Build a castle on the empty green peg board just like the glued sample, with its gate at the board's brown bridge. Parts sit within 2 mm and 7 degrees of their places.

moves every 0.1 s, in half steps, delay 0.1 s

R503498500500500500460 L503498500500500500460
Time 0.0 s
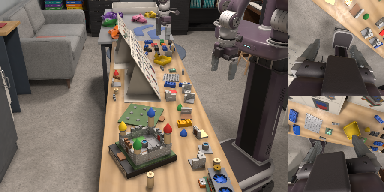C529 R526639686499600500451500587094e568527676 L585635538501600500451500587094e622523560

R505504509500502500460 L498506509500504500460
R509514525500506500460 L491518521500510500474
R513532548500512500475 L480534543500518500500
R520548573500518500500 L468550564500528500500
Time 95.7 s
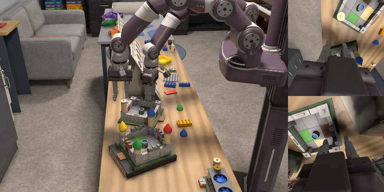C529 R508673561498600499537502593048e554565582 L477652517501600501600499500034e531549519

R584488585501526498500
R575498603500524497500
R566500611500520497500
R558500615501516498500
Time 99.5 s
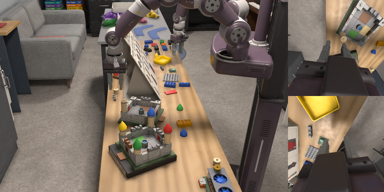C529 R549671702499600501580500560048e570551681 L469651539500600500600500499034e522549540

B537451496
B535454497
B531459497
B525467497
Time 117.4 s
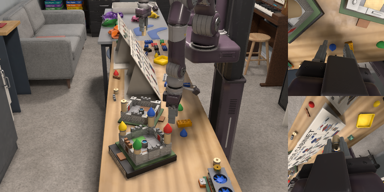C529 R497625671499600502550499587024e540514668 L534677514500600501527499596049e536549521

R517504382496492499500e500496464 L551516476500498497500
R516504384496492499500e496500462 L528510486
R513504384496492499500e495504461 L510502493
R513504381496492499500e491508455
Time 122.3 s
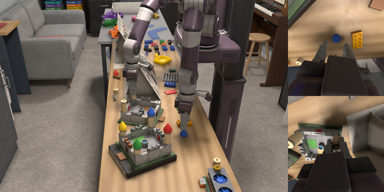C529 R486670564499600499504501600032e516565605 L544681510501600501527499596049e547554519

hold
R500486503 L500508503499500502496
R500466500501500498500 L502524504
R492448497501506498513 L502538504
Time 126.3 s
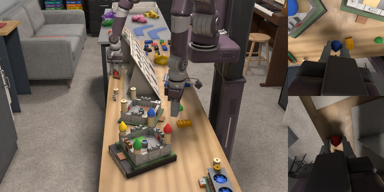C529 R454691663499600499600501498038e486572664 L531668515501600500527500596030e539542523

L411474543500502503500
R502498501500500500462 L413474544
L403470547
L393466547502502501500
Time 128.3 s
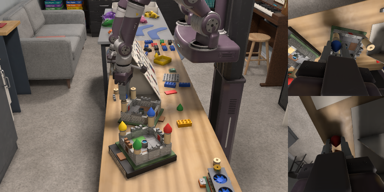C529 R454691663499600499600501498030e486572664 L479662536500600501530499596030e509542547

L503508502
L503506500
L503506500
L502506501
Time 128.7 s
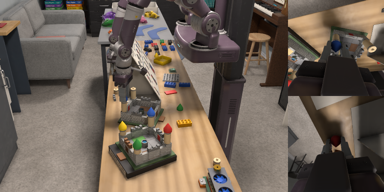C529 R454691663499600499600501498030e486572664 L479665536500600501530499596030e508544547

L502504501
hold
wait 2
L500498500
L499500502
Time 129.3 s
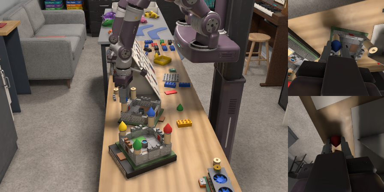C529 R454691663499600499600501498030e486572664 L479666536500600501530499596030e507545547

L499500502
hold
hold
hold
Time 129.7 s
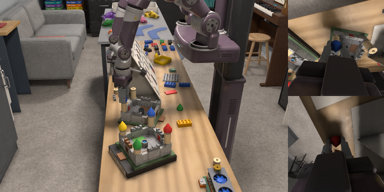C529 R454691663499600499600501498030e486572664 L479666536500600501530499596030e507545547

hold
hold
L503498500
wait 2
L501498498500500500513
hold
L502498501
hold
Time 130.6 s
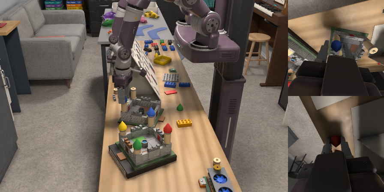C529 R454691663499600499600501498030e486572664 L479666535500600501530499596043e507545546

R502496501 L502494501
R502480501 L502476501
R503458500 L502454504500502500491
R503428500 L499434512500506500500
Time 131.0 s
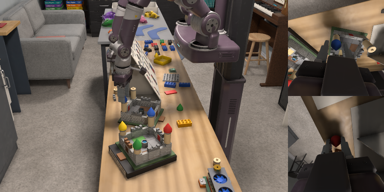C529 R453688663498600499600502498030e487571664 L478663536500600501530499595043e508543547

R504406495 L491428525500512500500
R507396480 L477454550500524500500
R512398461501500498500 L466494574501536498500
R515402448 L457530593501546498500
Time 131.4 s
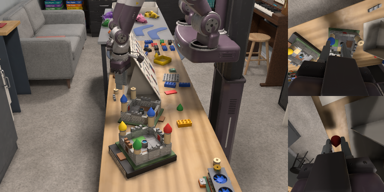C529 R455669660498600499600502498030e492555663 L475652543500600500542500591034e512535553

R515404441 L455550601500554500500
R516408439 L460556608500558500500
R517414445 L466556610502562501500
R514432458 L472560612502568501500
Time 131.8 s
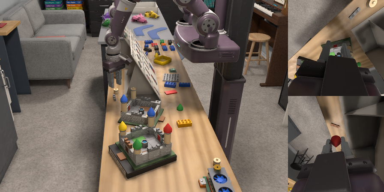C529 R458648648498600500600502499030e501539656 L465662565502600500574499567034e503543565

R509454472 L480562608502568501500
R505476484 L489568587502556501500
R504492495498500499500 L494570561503542502500
L498558532503524502500
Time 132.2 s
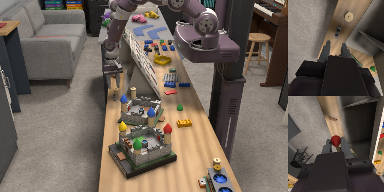C529 R459640642498600500600502499030e507533653 L461676584502600499596498528034e496556579

L503540512
L503520502
hold
hold
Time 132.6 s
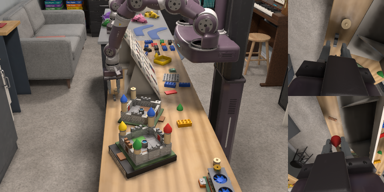C529 R460640642499600499600501499030e507533653 L461684587501600500598499522034e494564582

hold
hold
R501498498
L503500500
R501498498
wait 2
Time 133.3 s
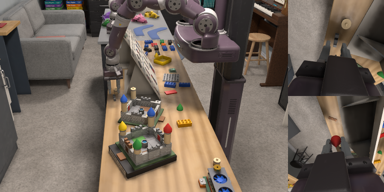C529 R459640642499600499600501499030e507533653 L461684587501600500598499522034e494564582

L501510498500500500492
L501524498
L503534500497500500500
L503532500499500502492
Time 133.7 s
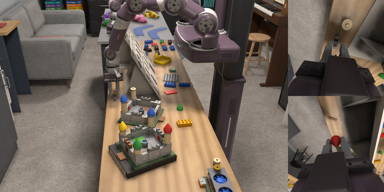C529 R459640642499600499600501499030e507533653 L461687587501600500598499522026e493567582

L503526500
L503518500
hold
hold
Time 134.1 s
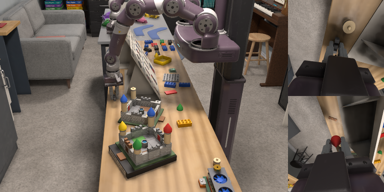C529 R459640642499600499600501499030e507533653 L462693587501600500598499522018e492572582

hold
L502498501500500500482
hold
hold
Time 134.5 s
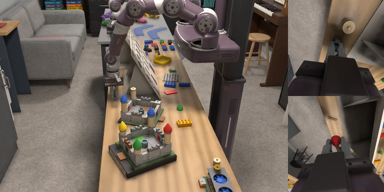C529 R459640642499600499600501499030e507533653 L462693587501600500598499522011e492572583

L501498498
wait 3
L503480500
L503456500
L501426498
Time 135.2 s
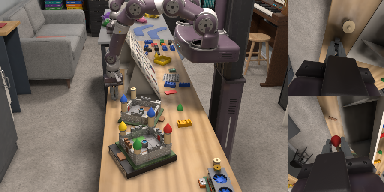C529 R459640642499600499600501499030e507533653 L461691587501600500598499522011e493571582

L504410495498502499500
L504422478498508499500
L509448456500516497500
L517470425501528498500
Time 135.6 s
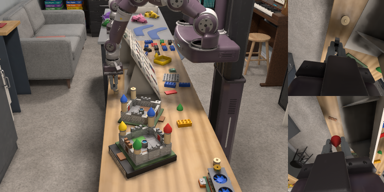C529 R459640642499600499600501499030e507533653 L462675585500600499598500519011e497557581

L530484402500538500500
L549492394498540499500
L562494399498540499500
L567500416497536500500
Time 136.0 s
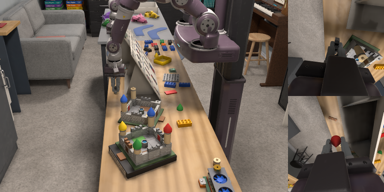C529 R459640642499600499600501499030e507533653 L468671567501600501600499495011e499551568

L561506434497528500500
L547510455498520499500
L531510473498512499500
L516506489
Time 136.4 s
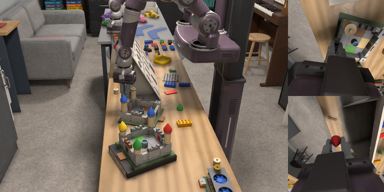C529 R460640642499600499600501499030e507533653 L480672552501600500596500473011e503548557

L507502498
hold
hold
L502508501
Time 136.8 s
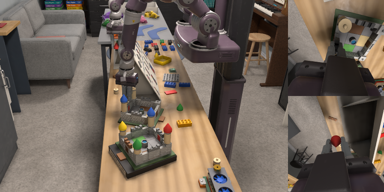C529 R459640642499600499600501499030e507533653 L482673550501600500596499471011e503549556

L500520500502502501500
L499524502
L500518500
L502512501
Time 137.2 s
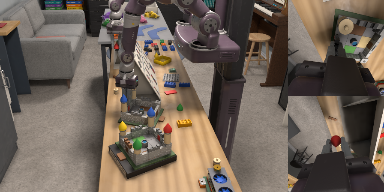C529 R459640642499600499600501499030e507533653 L481677550501600500596500470011e502552555

L502508501
L502506501
L502506501
L502506501
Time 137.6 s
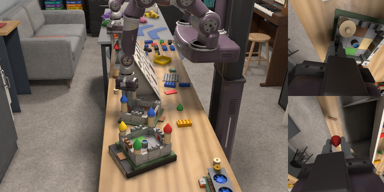C529 R459640642499600499600501499030e507533653 L481679551501600500596500470011e501554555

L502506501
hold
hold
hold
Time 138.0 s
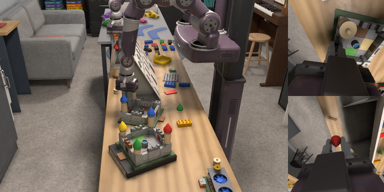C529 R460640642499600499600501499030e507533653 L481680551500600500596500470011e500555555

L500498500
hold
R503498500
hold
L503500500500500500511
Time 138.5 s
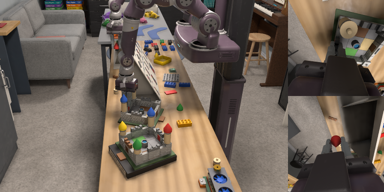C529 R459640642499600499600501499030e507533653 L481680551501600501596500470011e500555555

hold
L502498501
R506486495 L504484501
R514468488 L508464499
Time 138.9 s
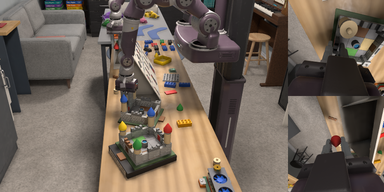C529 R459640642499600499600501499030e507533653 L481680550501600501596500470022e500555555

R524440475 L517450491499502502500
R532416464 L530444480500502500525
R540408455501502498500 L551458463500504500500
R542412449 L573478445500506500500
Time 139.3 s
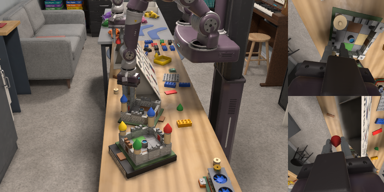C529 R464629637498600499600502499030e515525652 L484671548500600500595500470039e505546554

R550436438 L588492431500506500500
R560464422 L596496428498508499500
R568486411498500499500 L596498430498508499500
R570496405 L595498432500506497500
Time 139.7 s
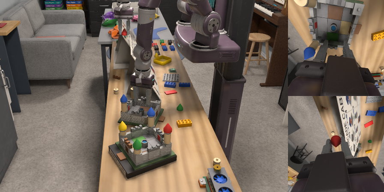C529 R474615623498600500600502498030e526518648 L501668535499600500594501465047e515542542

R570500402e513498480 L578498444500506497500e558500454
R568502401e510500477 L555498461e551502476
R564512400 L531498479e531500489
R557524400 L513496493e512500494
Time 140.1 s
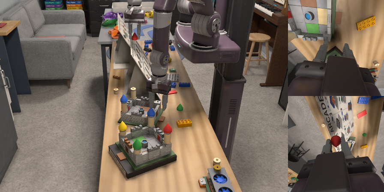C529 R489615602499600500600501498030e532518640 L517668523500600501592500461047e526541532

R546538397 Le503500500
R536546397497502498500
R520560405
R499576419
